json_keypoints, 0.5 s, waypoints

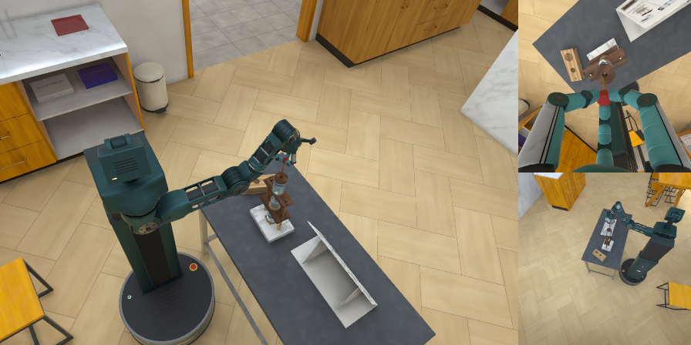R 70 584 511, 0 2 -100, 51 -86 -2, 15, tips 0 -17 150, 13 8 150, -13 7 150. Base. Camera 784 -53 1640, -49 36 -79, 49 87 9
{"arm": {"points": [70.8, 581.4, 631.5, 61.4, 599.0, 511.9, 79.1, 569.0, 511.1], "thumb": [0.0, -17.3, 150.3], "index": [13.3, 7.7, 149.9], "middle": [-12.6, 7.3, 149.9]}, "base": [0.0, 0.0, 0.000]}

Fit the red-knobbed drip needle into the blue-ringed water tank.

{"arm": {"points": [71.2, 581.5, 582.5, 64.5, 593.0, 462.8, 74.7, 575.7, 462.3], "thumb": [0.0, 1.9, 139.6], "index": [-9.7, -8.3, 132.9], "middle": [10.4, -8.8, 132.9]}, "base": [0.1, 0.0, 0.000]}
